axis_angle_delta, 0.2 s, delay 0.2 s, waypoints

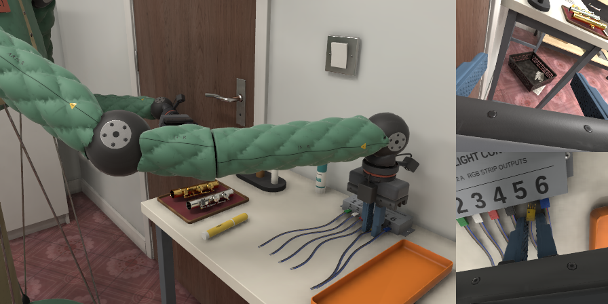R 1014 -183 862, 0 0 -100, 70 -71 0, 12. L 511 331 872, 64 -72 -26, -71 -68 16, 110. Camera 804 -964 1328, -11 93 -36, 99 12 0

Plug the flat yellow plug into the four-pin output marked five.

right position: -0.1 0.1 0.0; rotation: 0.02 0.01 -1.00 10.4; gripper: 1.2
left position: 0.0 0.0 0.0; rotation: 0.70 -0.72 0.01 0.1
